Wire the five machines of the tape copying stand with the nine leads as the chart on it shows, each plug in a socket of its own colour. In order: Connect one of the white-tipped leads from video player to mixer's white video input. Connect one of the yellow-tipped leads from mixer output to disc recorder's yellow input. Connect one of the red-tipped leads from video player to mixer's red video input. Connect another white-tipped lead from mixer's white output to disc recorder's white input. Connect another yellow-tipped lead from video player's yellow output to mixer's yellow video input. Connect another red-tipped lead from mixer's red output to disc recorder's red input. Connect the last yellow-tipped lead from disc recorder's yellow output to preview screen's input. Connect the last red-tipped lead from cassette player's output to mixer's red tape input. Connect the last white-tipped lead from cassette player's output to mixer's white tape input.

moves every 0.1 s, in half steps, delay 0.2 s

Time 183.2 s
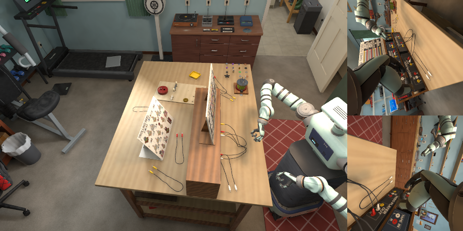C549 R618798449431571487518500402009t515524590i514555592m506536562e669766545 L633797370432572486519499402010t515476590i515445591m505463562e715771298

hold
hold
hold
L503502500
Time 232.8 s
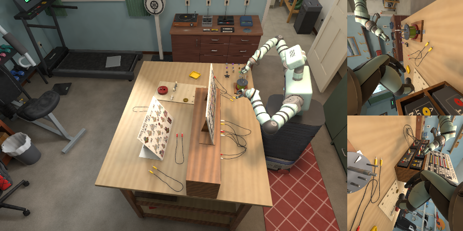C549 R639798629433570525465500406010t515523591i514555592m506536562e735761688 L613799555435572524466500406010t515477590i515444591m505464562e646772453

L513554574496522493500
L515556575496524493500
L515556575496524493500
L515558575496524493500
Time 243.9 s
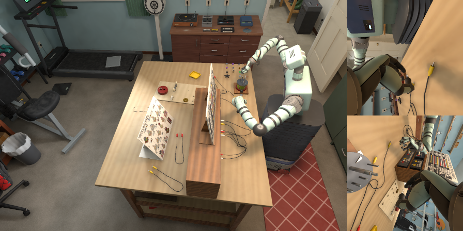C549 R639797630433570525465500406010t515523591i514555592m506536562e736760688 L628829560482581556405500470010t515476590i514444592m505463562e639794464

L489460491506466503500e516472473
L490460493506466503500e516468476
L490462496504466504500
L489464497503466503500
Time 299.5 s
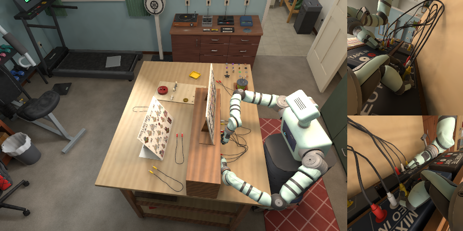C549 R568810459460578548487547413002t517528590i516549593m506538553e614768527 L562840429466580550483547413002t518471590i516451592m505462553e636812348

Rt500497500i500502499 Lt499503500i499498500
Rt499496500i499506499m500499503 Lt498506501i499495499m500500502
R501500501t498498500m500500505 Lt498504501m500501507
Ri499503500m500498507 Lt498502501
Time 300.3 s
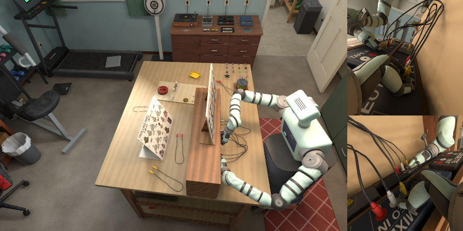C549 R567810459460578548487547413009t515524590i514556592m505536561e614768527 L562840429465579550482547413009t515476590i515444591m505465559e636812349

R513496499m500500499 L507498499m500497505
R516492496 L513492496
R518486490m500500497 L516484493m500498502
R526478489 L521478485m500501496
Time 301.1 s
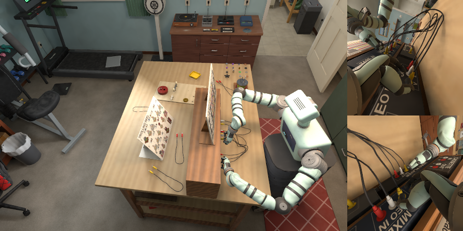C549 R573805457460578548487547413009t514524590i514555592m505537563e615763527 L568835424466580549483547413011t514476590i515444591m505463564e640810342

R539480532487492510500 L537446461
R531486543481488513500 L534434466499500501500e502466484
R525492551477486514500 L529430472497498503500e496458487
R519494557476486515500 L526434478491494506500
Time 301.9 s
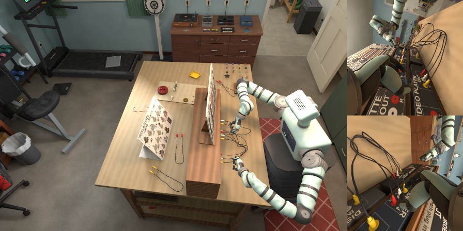C549 R585799473440578518496520402009t514524590i514555592m505537563e629768555 L580811410457581540487538409010t514476590i515444591m505463563e653791325

R514494543480492514500 L528472489477484520500
R511496531484494510500 L528474489479484518500
R507498518489496506500 L528474489477484517500
R504498510 L526474489477486517500
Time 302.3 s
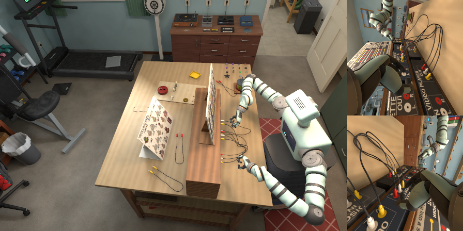C549 R588797482431573501503504400009t514524590i514555592m505537563e648771571 L586804407442579520494521402010t514476590i515444591m505463563e659777320

L523478492479488515500
L520482495483490511500
L514488494490494507500
L510494499496496504500
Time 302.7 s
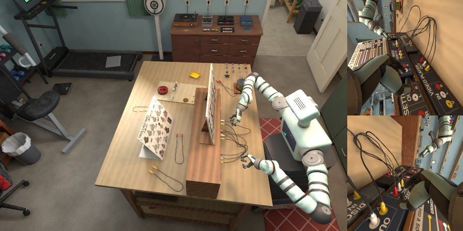C549 R588797484430572497504500400009t514524590i514555592m505537563e653770574 L590799404432573501503504400010t514476590i515444591m505463563e663768319

L506496500499498501500
hold
hold
L506502500
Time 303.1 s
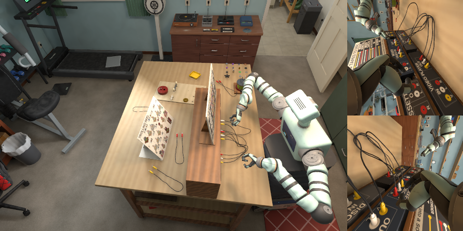C549 R588797484430572498504500400009t514524590i514555592m505537563e653770574 L591797403430571496505500400010t514476590i515444591m505463563e664766319

B500497499
B501491496
B501485493
R503502509 B501479490
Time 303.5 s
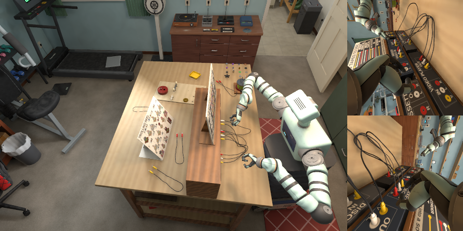C549 R588797485430572498504501400009t514524590i514555592m505537563e653770574 L591798404430571497505501400010t514476590i515444591m505463563e664766320

B502472487
B502466485
B502461483
B502455480
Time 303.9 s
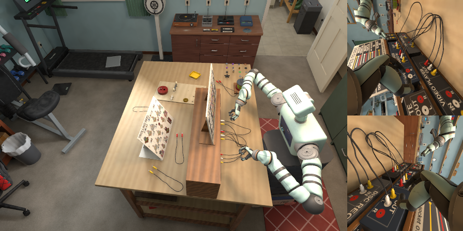C549 R588797500430572500500501400009t514524590i514555592m505537563e656770585 L588797419430571499502501400010t514476590i515444591m505463563e659767331

B502450477
B502446475
B502442474
B502438472
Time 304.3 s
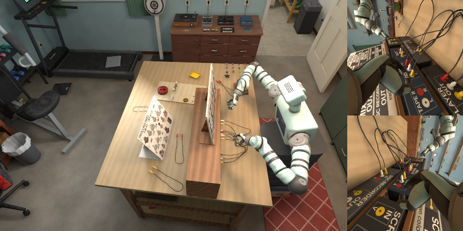C549 R590797528431572505494501400009t514524590i514555592m505537563e663770608 L585798448430571504495501400010t514476590i515444591m505463563e650766354

B502435470
B502433470
B503430469
L504498501 B503429468
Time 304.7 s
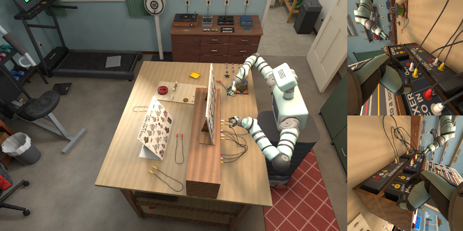C549 R596797567431572511485501401009t514524590i514555592m505537563e676770639 L584798487431571510486501401010t514476590i515444591m505463563e641766387

B502429468
B502429468
B502430468
B502431469
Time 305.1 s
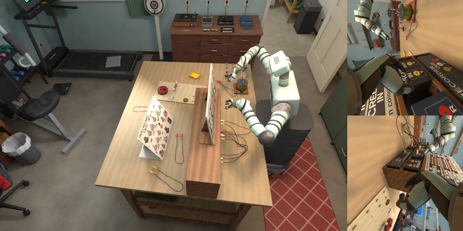C549 R607797610433572517475500403009t514524590i514555592m505537563e693770673 L586798532432571517477500403010t514476590i515444591m505463563e633766425

B502433470
B502435470
B503438471
B503441474
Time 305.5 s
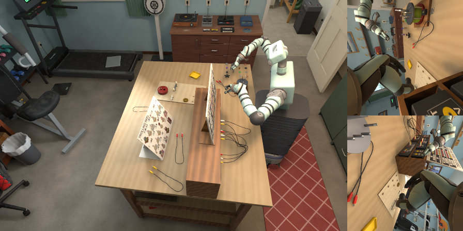C549 R621797650435572524466500406009t514524590i514555592m505537563e713770705 L594797574434571523467500405010t514476590i515444591m505463563e630766464

B502445476
B502450477
B502455479
B501460482
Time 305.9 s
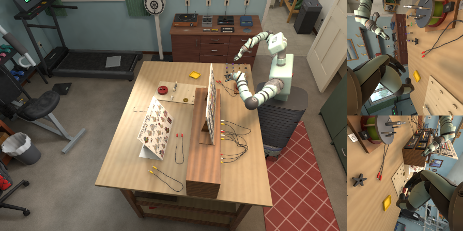C549 R636797683437572529459500409009t514524590i514555592m505537563e732770730 L602797610436571528460500408010t514476590i515444591m505463563e630766498

B501466485
B502472487
B502478490
B501485493
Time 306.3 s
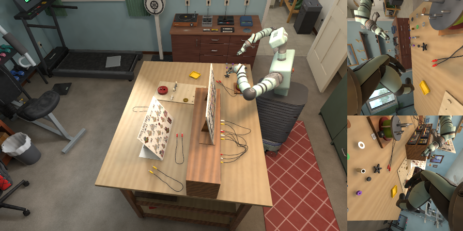C549 R648797703438572532454500411009t514524590i514555592m505537563e747770747 L610797632437571532455500411010t514476590i515444591m505463563e631766520

B500491496
hold
hold
R496510496500504500500 L501510507499504499500 B500500500
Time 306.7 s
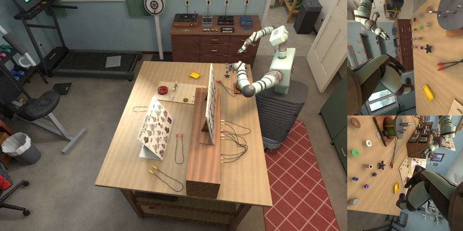C549 R651797710439572534452501412009t514524590i514555592m505537563e753770753 L612797639438571533453501411010t514476590i515444591m505463563e632767530

R485514490499508499500 L496520516499508499500
R465520481497514497500 L487534527497516497500
R449524471497522497500 L481546535497524494500
R435530463497528497500 L474556539496528493500
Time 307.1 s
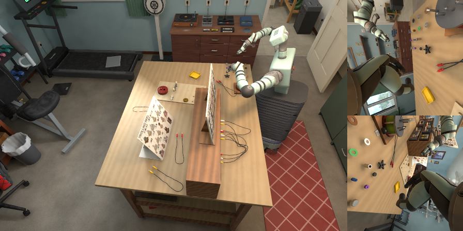C549 R648799708441573536448501414009t514524590i514555592m505537563e749773754 L611801641441572535449500414010t514476590i515444591m505463563e630769531

R427536457497530497500 L471562545493530493500
R428536455497530497500 L470566549493532493500
R431534458497530497500 L473566549494534494500
R445528464496524499500 L476564544493530496500
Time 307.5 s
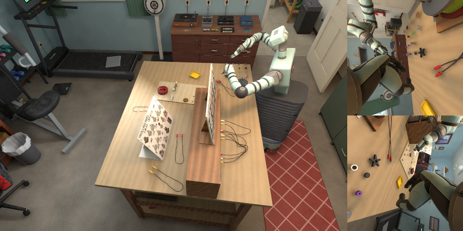C549 R632807701452575545432501427009t514524590i514555592m505537563e725781751 L604814651454578544431500427010t514476590i515444591m505463563e623779541

R462522473497518500500 L478564538493526499500
R480512483499510501500 L486564531494520500500
R493506490499504501500 L491562520497512500500
R501502496500502500500 L499556507499506501500
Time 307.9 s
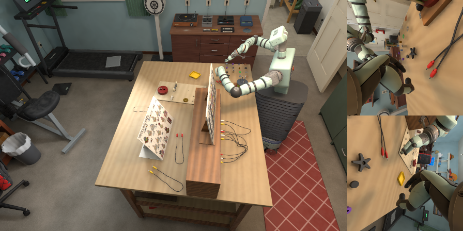C549 R620812694462577551421501439009t514524590i514555592m505537563e706786742 L598829661468581549416500445010t514476590i515444591m505463563e619791556

R504500499 L503548500
L503534500
L503520500
L504510499
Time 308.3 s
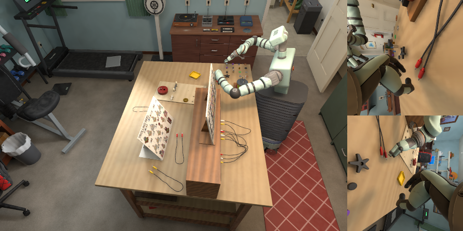C549 R619813694462577552420501440009t514524590i514555592m505537563e704787740 L597841662471582549414500449010t514476590i515444591m505463563e619799562

hold
hold
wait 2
L503504500500500500500
L503512500500502500500
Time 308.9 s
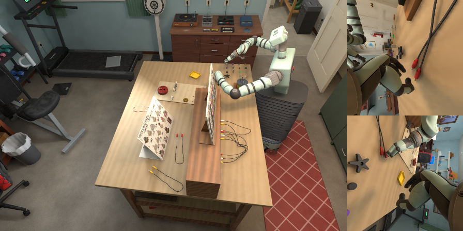C549 R619813694462577551420501440009t514524590i514555592m505537563e704787741 L597843662470582549414500449010t514476590i515444591m505463563e620801562

L503520497
L503526497500502500500
L503526497500502500500
L504524499
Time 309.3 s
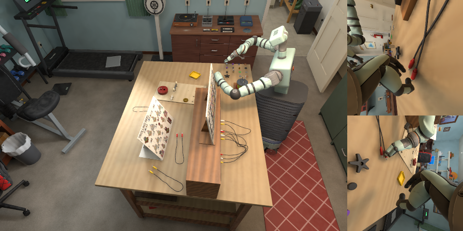C549 R619813694462577551420501440009t514524590i514555592m505537563e704787741 L597846662471582550413500450010t514476590i515444591m505463563e620802562

L504518499
L504514499499500501500
hold
Li500499502
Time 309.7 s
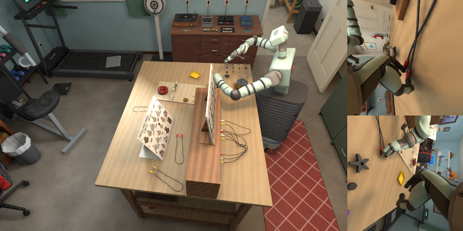C549 R620813694462577551420501440009t514524590i514555592m505537563e704787740 L597849662472582551413501451010t514476590i515445590m505463563e621805563

hold
Li500499503
hold
hold
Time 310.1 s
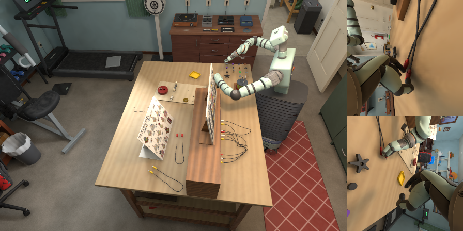C549 R620813694462577551420501440009t514524590i514555592m505537563e704787740 L597849662473582551413502451009t514476590i515445590m505463563e621805563

hold
L503510500i500498502e497504534
L503508500
L503506500i499497502
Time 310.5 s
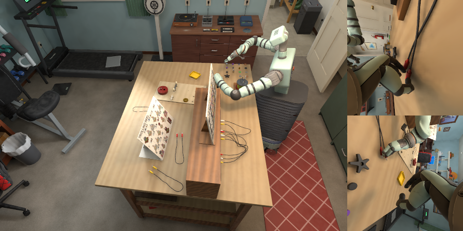C549 R620813694462577551420501440009t514524590i514555592m505537563e704787740 L597849662473582551413502451009t514476590i515446591m505463562e621805563

hold
hold
Lt500495500i500505500
Li501505500
Li501505500
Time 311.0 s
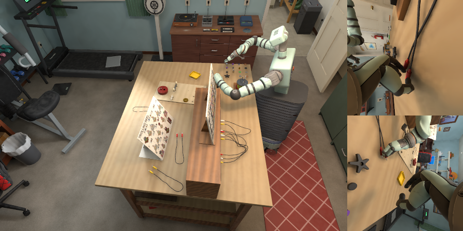C549 R619813693462577551420501440009t514524590i514555592m505537563e704787740 L597849662473582550413501451010t514476590i514445592m505463562e621804563

Li500505500
Li500504500
Lt500499500i501505500
Lt500497500i501505500
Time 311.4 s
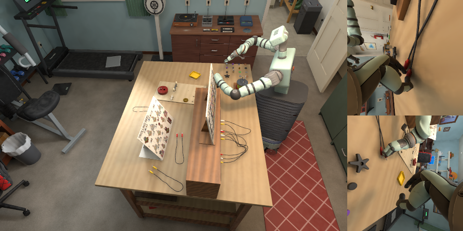C549 R620813694462577551420501440009t514524590i514555592m505537563e704787740 L597849662473582550413501451002t515472590i515450592m505463562e621804563

L503508497t500501500i500501500
Lt501496498i501503498m500500499
Lt501492495i501507495m500500497
Lt501490494i502509494
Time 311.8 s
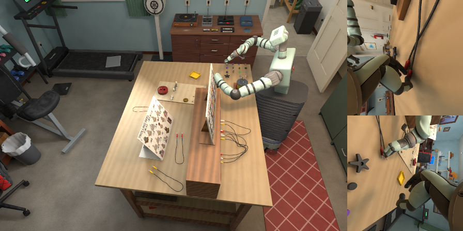C549 R620813694462577551420501440009t514524590i514555592m505537563e704787740 L597849662472582550413501451001t514471591i515453592m505463562e621804563

Lt501490495m500500497
Li502510495m500500497
hold
Lm500500497
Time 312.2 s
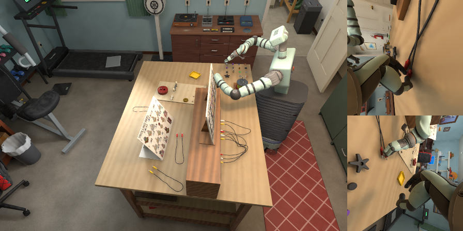C549 R620813694462577551420501440009t514524590i514555592m505537563e704787740 L597849662472582550413501451000t515471590i515453592m505463559e621804563

hold
hold
L504504499i502510494m500500498
L504496499
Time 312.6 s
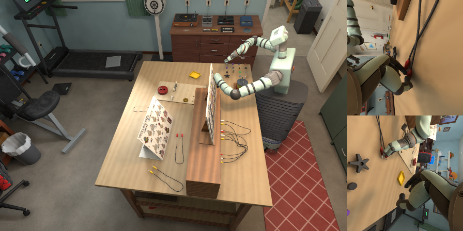C549 R620813694462577551420501440009t514524590i514555592m505537563e704787740 L597849662472582550413501451000t514471590i515453592m506463556e621804563

L503482500
L503464500500498503500m500499498
L503444500501492501500t501493497m500499499
L504434501503490503500t500501502i499499502m500500509
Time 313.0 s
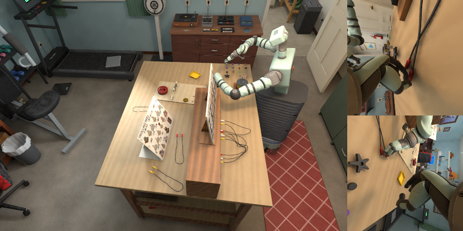C549 R619813694462577551420501440009t514524590i514555592m505537563e704787740 L597847662472582550413500451000t515467588i517458589m506463554e620803563

L504456501503492503500t500498502i499500502
Lt500497502
L503500500500500500500t501500500
Lt501496498i501504498m500500499
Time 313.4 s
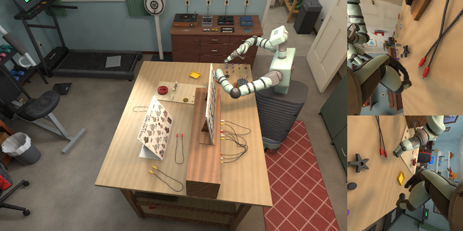C549 R620813694462577551420501440009t514524590i514555592m505537563e704787741 L596836662468581550416500446000t514467590i516457591m506464560e619797560

Lt501498498i501503498m500500497
R506500500 L507502501m500500498
L503508506t500502500i499498500
L496516510497502500500t500508501i499491500m500500502
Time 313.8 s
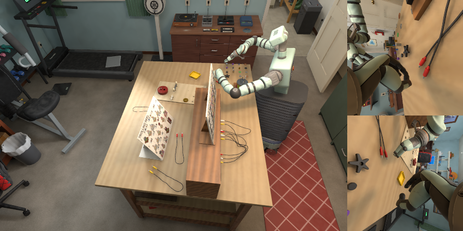C549 R619813694462577551420501440009t514524590i514555592m505537563e704787740 L596836662468581550416500446000t515466590i516457591m506463561e619797560

L491522514t500510501i498488500
L490522515
L493520513499500499500t500504499
L496514510
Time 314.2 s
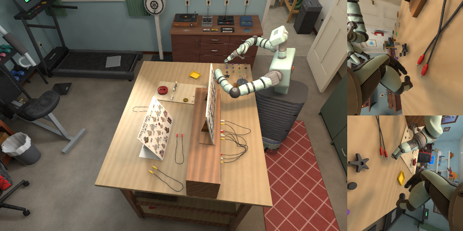C549 R619813694462577551420501440009t514524590i514555592m505537563e704787741 L595839664469581549415500447003t515472591i515450591m506463562e619799564

L500506506499500501500
hold
hold
hold
